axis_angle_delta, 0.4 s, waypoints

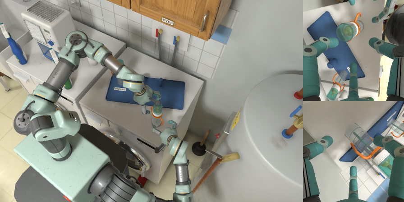R 456 -143 101, 44 60 -67, 39 55 74, 87, tips 0 -52 147, 44 26 147, -44 25 147. L 467 -42 249, 27 -16 -95, -86 -47 -16, 68, tips 0 42 146, 36 -21 147, -36 -21 147. Base. Camera -41 -389 1252, 45 29 -85, 58 -81 2

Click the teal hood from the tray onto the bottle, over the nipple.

right position: -2.1 -2.8 2.1; rotation: -0.31 0.72 0.62 1.0; gripper: 8.5; thumb: 0.0 0.2 0.0; index: 0.1 -0.1 0.0; middle: 0.0 0.0 0.0
left position: -4.3 2.3 -0.7; rotation: -0.55 -0.83 0.00 9.9; thumb: 0.0 -0.1 0.0; index: 0.0 0.0 0.0; middle: 0.0 0.0 0.0
base: 0.0 0.0 0.0
